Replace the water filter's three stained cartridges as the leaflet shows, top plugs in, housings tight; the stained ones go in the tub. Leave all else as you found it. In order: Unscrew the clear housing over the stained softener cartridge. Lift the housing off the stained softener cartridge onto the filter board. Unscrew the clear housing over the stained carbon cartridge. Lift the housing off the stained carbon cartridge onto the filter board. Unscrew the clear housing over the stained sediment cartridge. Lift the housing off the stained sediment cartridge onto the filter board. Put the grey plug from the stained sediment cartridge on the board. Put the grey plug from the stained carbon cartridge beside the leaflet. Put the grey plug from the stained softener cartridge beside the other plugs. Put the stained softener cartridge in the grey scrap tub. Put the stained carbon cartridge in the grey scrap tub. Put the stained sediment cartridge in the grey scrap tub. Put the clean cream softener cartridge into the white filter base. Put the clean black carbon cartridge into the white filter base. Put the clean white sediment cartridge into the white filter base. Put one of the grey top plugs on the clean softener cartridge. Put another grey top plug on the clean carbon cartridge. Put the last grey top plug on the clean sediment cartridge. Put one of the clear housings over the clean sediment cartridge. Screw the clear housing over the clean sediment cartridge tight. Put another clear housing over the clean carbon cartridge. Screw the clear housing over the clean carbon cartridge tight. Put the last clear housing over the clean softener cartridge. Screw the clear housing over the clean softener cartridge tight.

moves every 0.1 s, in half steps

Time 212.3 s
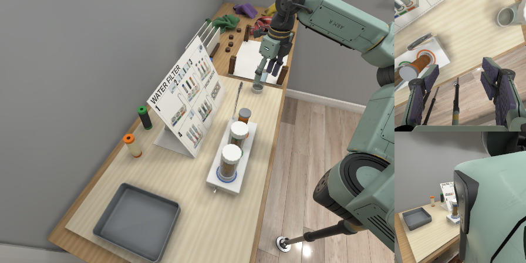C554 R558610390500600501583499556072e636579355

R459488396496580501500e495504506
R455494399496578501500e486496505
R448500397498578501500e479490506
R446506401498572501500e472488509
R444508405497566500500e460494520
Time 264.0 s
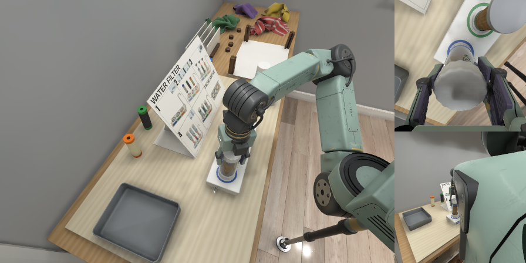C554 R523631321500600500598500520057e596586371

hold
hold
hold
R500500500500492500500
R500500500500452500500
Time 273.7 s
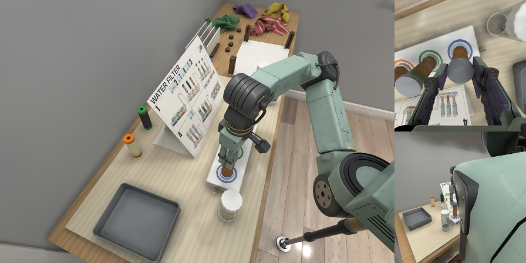C554 R523627321500600500435500424041e590593374

R500478500e502484493
R502458503
R519450516500504500500
R540456530500508500500
R562468549500512500500e585494494
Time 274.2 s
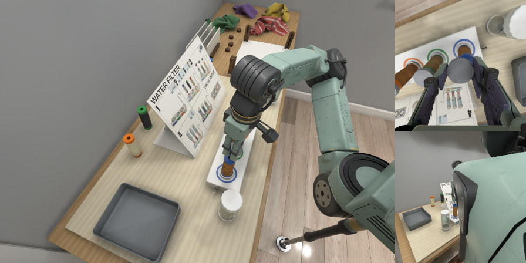C554 R527618324499600500433500425041e595590373

R578482561500514497500e615496487
R586498571500516497500e632502476
R583510571500518500500e629510466
R577522572502520499500e626506455
R573532575502520499500e616504445
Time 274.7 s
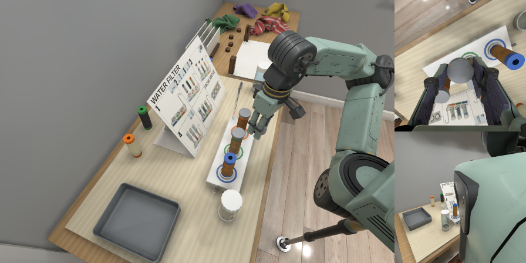C554 R548618342499600500423499437041e628591366

R567544577502522499500e600512447
R559552578502522499500e583514451
R548556581500522500500e564510455
R538556584500522500500e544518472
R530558590502522499500
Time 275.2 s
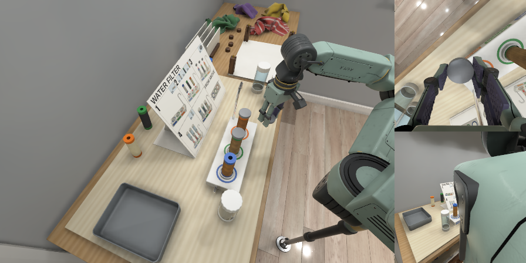C554 R563632363500600499411499454041e649596354

R523560590503520500500
R515562591503518500500
R513564590503518500500
R507568587502516499500
R507572580503514500500
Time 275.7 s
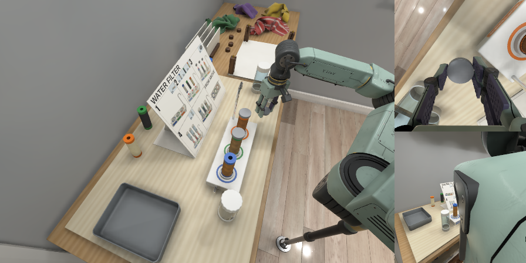C554 R568649387500600499405500469041e651606357

R503566558503510500500
R501556534503508500500
R498540514
R498526504
R497512500
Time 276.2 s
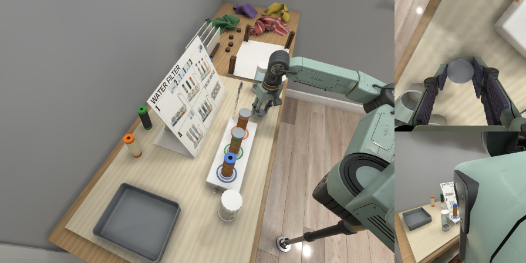C554 R569662396500600500403500475041e650612359

hold
hold
R500502500500500500518
hold
hold
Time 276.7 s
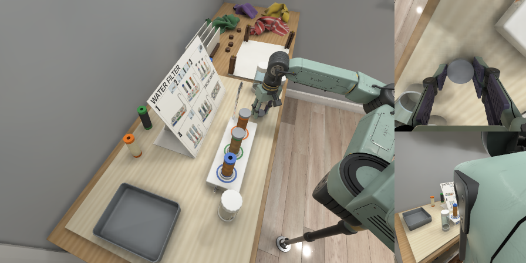C554 R569662396500600500403500475047e650612359

hold
hold
hold
R500486500
R499462498
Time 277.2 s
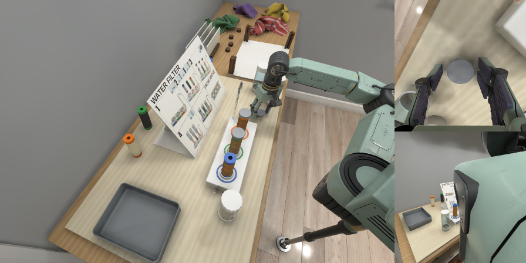C554 R569661396500600500403500475059e650612359

R494434492500502500500
R490414480500506500500
R484400469500510500500
R480402460499512498500
R476406455499514498500e480436490
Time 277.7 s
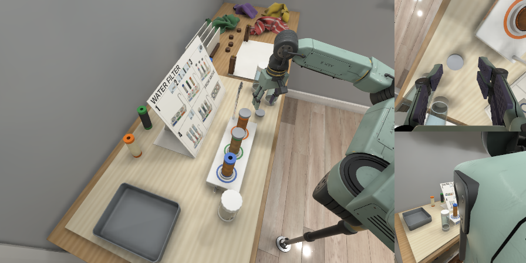C554 R566639390500600501402500481059e647600358

R472408449498516501500e478434487
R466414441498516501500
R459426436500516500500
R449442428499516498500
R440460420497516500500
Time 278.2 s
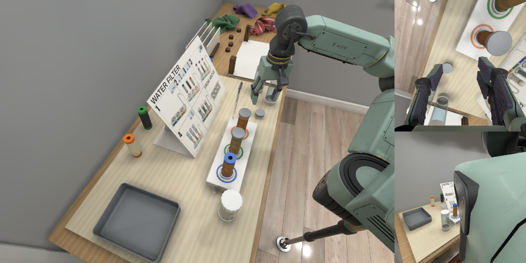C554 R556618373500600501400500496059e640583355

R435478416498516501500e452474516
R432492416498516501500e442496533
R433506418498514501500e433506540
R433514418498512501500e427512542
R443516428498508501500e434502529
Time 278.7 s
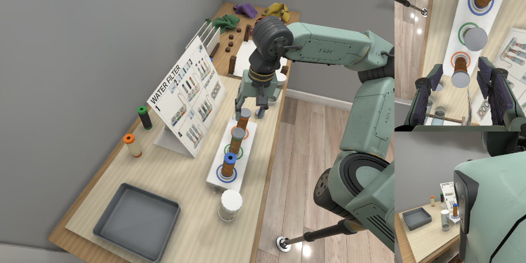C554 R538616351500600501400500509059e624580362

R456516445498506501500e450500520
R476512468e468506514
R490508487e487510510
hold
R500500500
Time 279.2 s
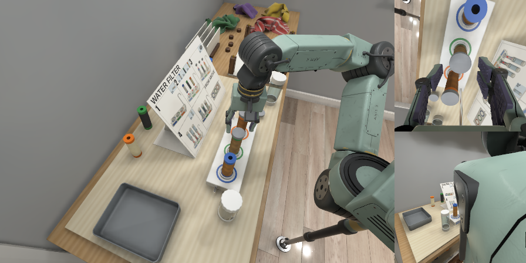C554 R532619343500600500401500512059e616581365

hold
R500510500
R500528500
R500538500
R500538500
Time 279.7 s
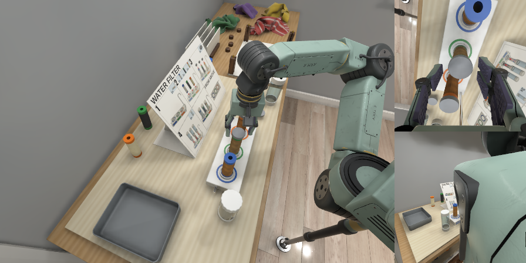C554 R532624343500600500401500512059e617583366

R500528500
R500514500
hold
hold
R500500500500500500474
hold
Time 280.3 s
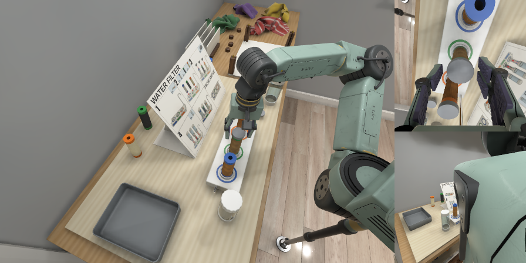C554 R532627343500600500401500512058e617585367

hold
hold
hold
hold
hold
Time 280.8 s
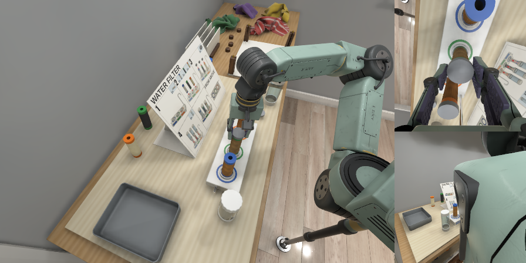C554 R532627343500600500401500512041e617585367

hold
hold
hold
R500478500
R498456504500502500500
R491450522500510500500
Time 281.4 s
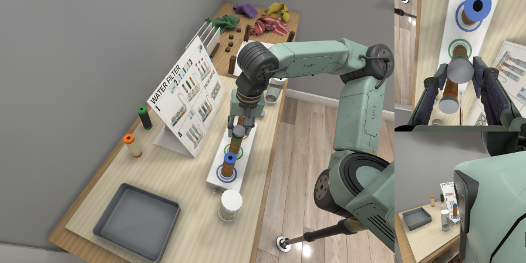C554 R532623343500600500401500513041e616583366

R482458543500516500500
R471478572500526500500
R464494592500534500500e469514516
R461508602502540499500e464522522
R459518603503544500500
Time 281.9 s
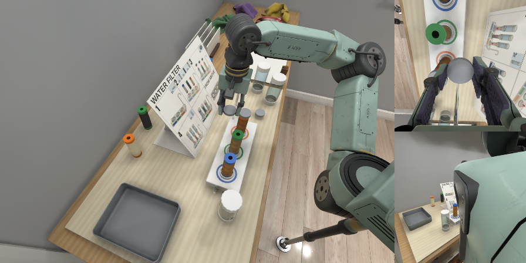C554 R524618362500600499407501537041e610583368

R463524605503548500500
R473526605503552500500
R485530606501554502500
R495536606501556502500
R511542602503554500500
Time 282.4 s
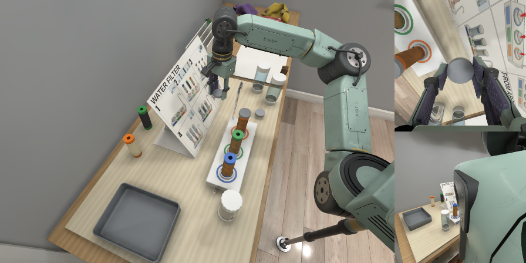C554 R518625390500600498435501576041e603586371

R529546596503554500500
R543552590503554500500
R555556584503552500500
R557564570501548502500
R561572554501544502500
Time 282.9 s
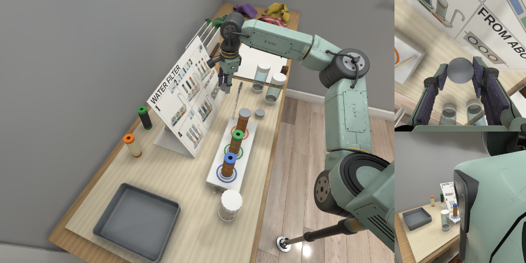C554 R529639413500600499476501597041e609591372

R554580529500538500500
R545582504502532499500
R530574493502524499500
R518562491500516500500
R506540495
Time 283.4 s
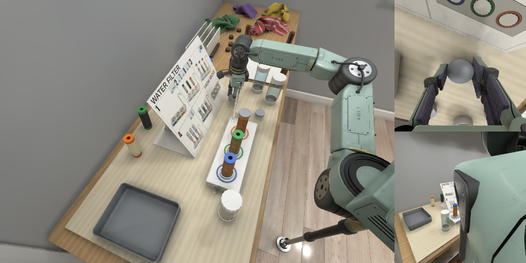C554 R540659415500600500503500600041e619599372

R502526499
R500512500
R500504500
hold
hold
R500502500500500500518
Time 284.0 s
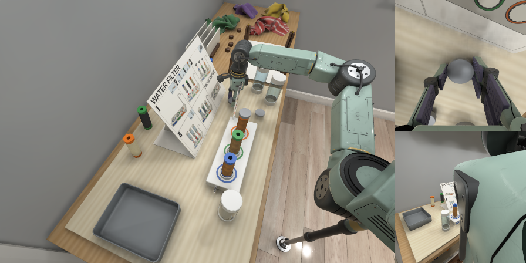C554 R540662415500600500503500600041e620600373

hold
hold
hold
hold
hold
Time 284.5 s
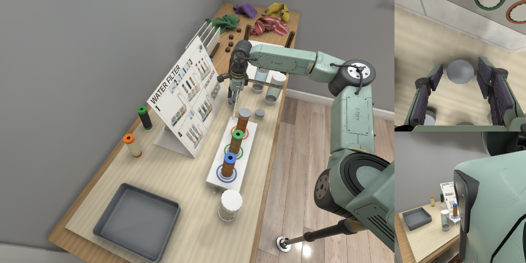C554 R540662415500600500503500600059e620600373

R500488500
R500468500
R510446503500494500500
R526432508500484500500
R543424508500472500500
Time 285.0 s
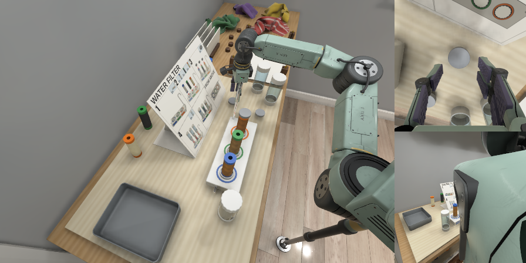C554 R543650416500600500496500600059e621596371

R551424504500466500500
R552426486500460500500
R549430458500454500500
R545432436500446500500
R540440423499444498500
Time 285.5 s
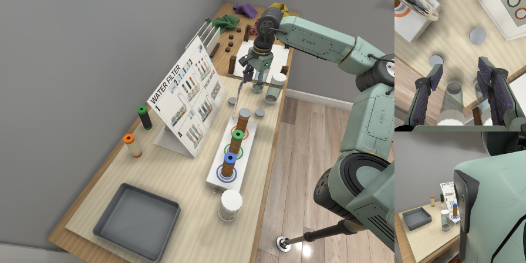C554 R556631407499600501455499589059e632590364

R535446414499442498500
R529450408499440498500
R521454404499440498500
R507460405499444498500
R484468405498446497500e502492493
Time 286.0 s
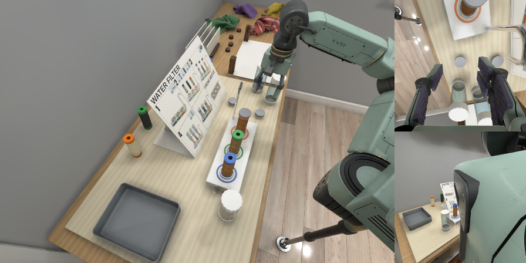C554 R561619383499600501416499554059e643588356

R460478410496448498500e479488508
R436490421497452500500
R419502438497458500500
R419510455497468500500
R435512474500478500500
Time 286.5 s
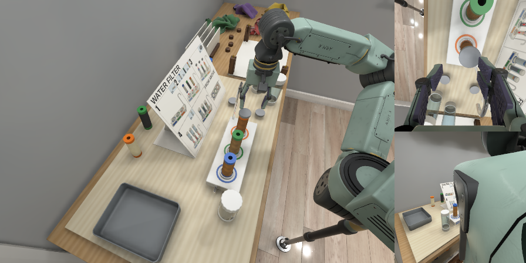C554 R544618366501600500402500519059e631585362

R460508487500488500500
R484504495498496501500
hold
hold
hold
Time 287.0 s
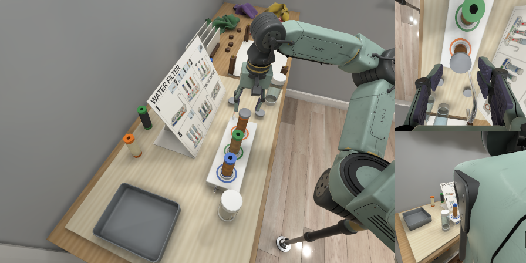C554 R541619365500600500401500516059e626585364

R498518501
R498536501
R500542500
R500536500
R500520500
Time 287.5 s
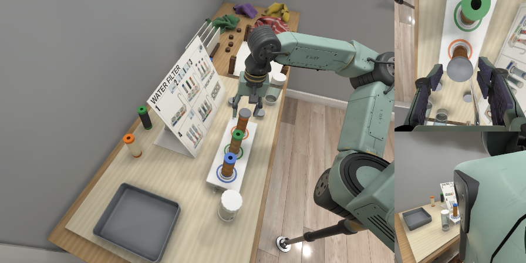C554 R540627365500600500401500516059e628589365

R500508500
hold
R500500500500500500474
hold
hold
hold
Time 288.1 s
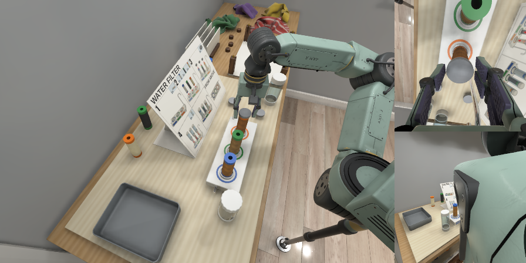C554 R540627365500600500401500516047e628589365

hold
hold
hold
hold
hold
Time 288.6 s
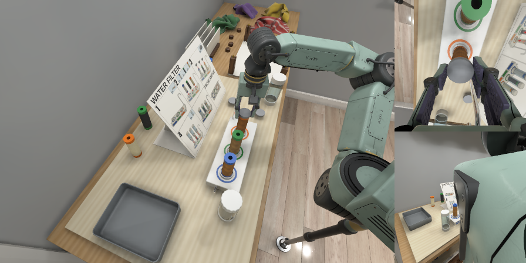C554 R540627365500600500401500516041e628589365

hold
R502478499
R506456501500504500500e499474486
R523450510500512500500
R544458522500522500500
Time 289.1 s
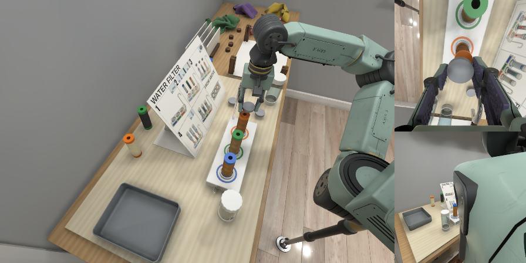C554 R544619367500600500403500522041e629586363

R563480540500534500500
R568500557500542500500
R559520578499552498500
R547532592499560498500
R535540601502566499500
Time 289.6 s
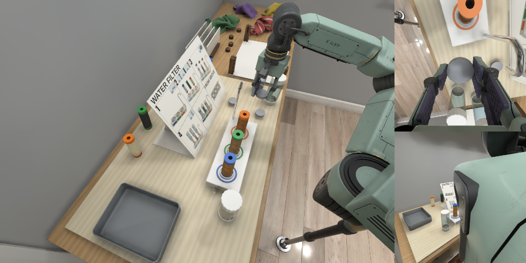C554 R559622386500600499423501563041e640587357

R527544602503568500500
R521550602503570500500e492500506
R516558598503570500500
R508570584503566500500
R499584566503560500500
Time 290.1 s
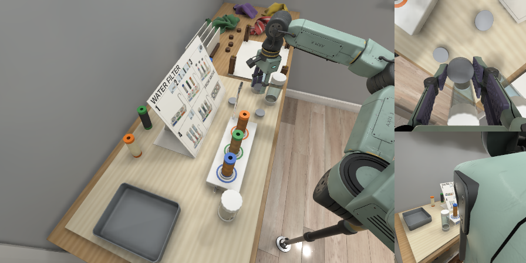C554 R563638410500600499474501597041e638589360

R485594534503554500500
R475598506502548499500
R475586494502534499500
R482570493501524502500
R492544496
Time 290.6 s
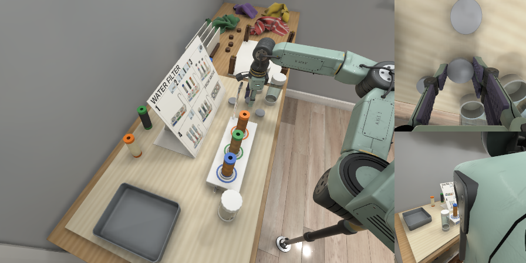C554 R559660412500600500508500600041e636596364

R498526497
R499512498500500500500
hold
R500502500
hold
R500502500500500500518
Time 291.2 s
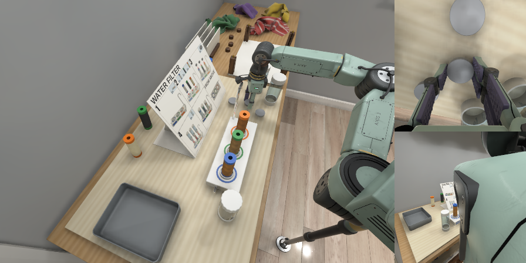C554 R559662412500600500508500600041e636598365

hold
hold
hold
hold
hold
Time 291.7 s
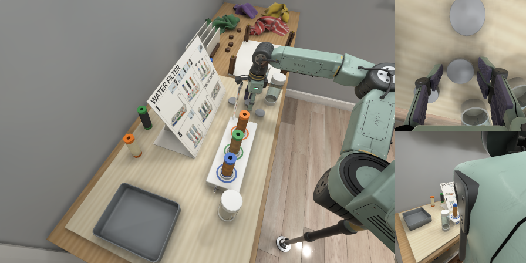C554 R559662412500600500508500600060e636598365

R500496500
R500480500
R501458502500496500496
R509436506500480500500
R514424509500464500500
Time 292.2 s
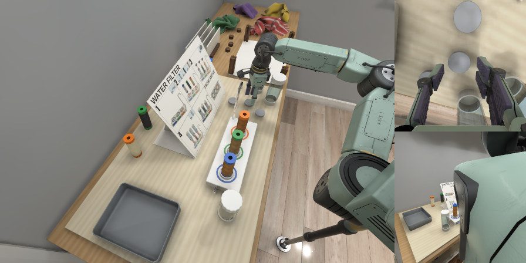C554 R560652412500600500498500600056e636595363

R520418507500448500500
R522418499500438500500
R516422475500428500500
R508428451500422497500
R502440433500416497500
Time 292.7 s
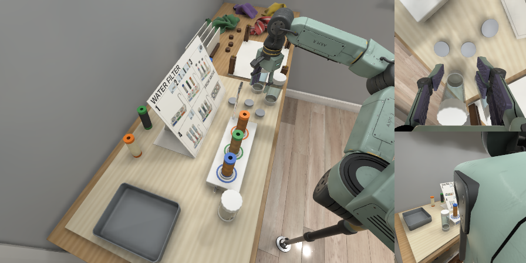C554 R564631406500600501440499580055e638590360

R498450427499416498500
R495458424499414498500
R491464422499414498500
R481468417499414498500
R471474417497416500500e488506511
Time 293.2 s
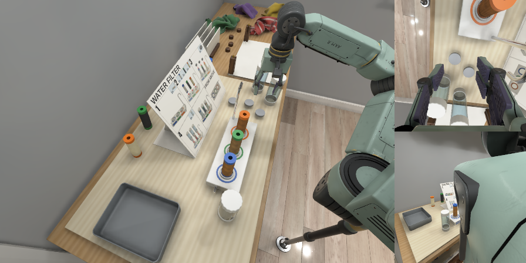C554 R561621386500600501401500514055e642591358

R456482418497414500500e478496514
R443490420499416498500e467480512
R430502430499426498500e450484523
R426510441497438500500e440498533
R437512460498456501500
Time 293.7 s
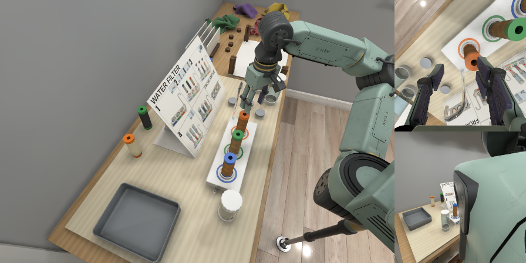C554 R545620367501600500414501449056e631589363

R455512474498472501500
R476506488
R492502496
hold
hold
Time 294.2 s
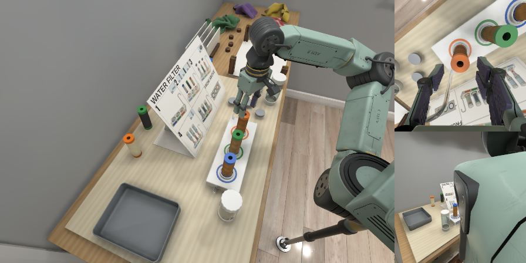C554 R540621365500600500418500442056e626590366

R500514500
R500530500
R500546500
R500552500
R500546500
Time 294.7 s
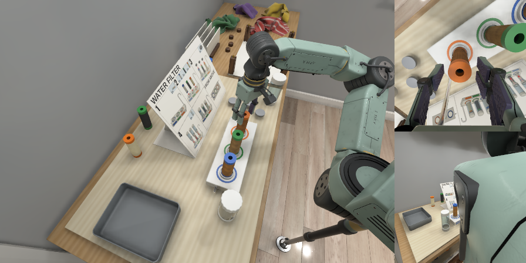C554 R540631365500600500418500442056e627594368

R500530500
R500514500
hold
hold
R500500500500498500472
hold
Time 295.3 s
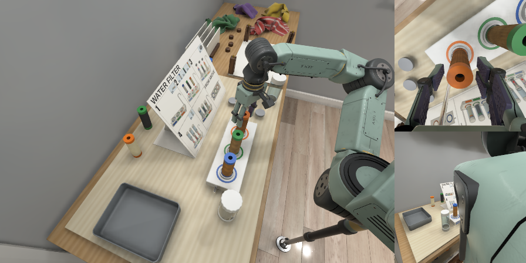C554 R540634365500600500419500442053e628596368

hold
hold
hold
hold
hold
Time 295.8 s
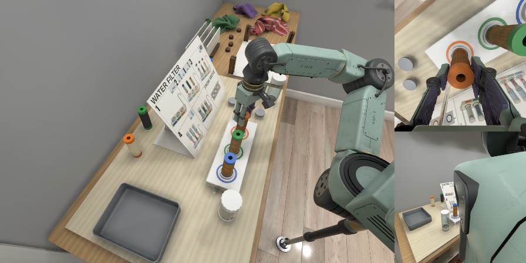C554 R540634365500600500419500442036e627596368

hold
hold
hold
R500476500
R500454500
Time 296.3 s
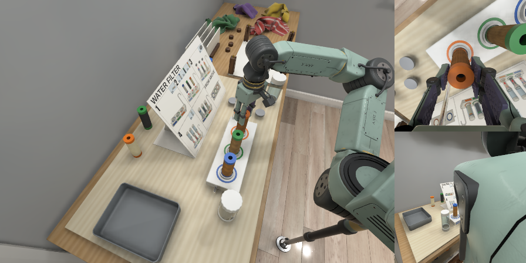C554 R540631365500600500419500442036e627595368

R491442494e486464491
R477444490
R446454478502498499500
R419470465500496500500
R408484451500494500500
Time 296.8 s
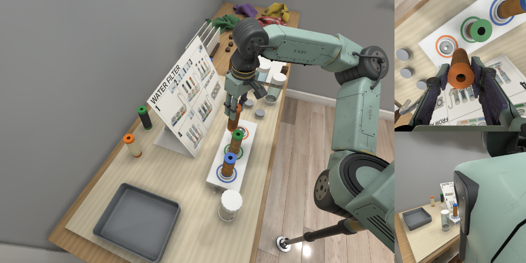C554 R527619359501600500420500440036e615586368

R407492439501492502500
R417498432501492502500
R418500424500492503500e403498507
R424502422498492501500e404504505
R425504419498492501500e402500496
